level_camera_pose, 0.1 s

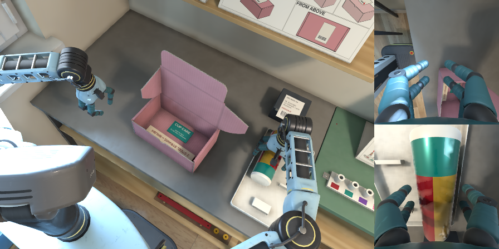R 347 890 368, 0 100 0, -86 0 51, 95, tips 18 -55 131, 19 55 131, -19 55 131, -19 -55 131. L -242 764 487, 8 99 11, 55 -14 82, 29, tips 19 22 131, 19 -23 131, -19 -22 131, -19 22 131. Base. Camera 940, 5 88 48, 100 -5 0
R587723342500600500414500551095t500500500i500500500m500500500r500500500 L439691372508599511555486582029t500500500i500500500m500500500r500500500 B500500500

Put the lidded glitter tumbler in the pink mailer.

Lt500501501
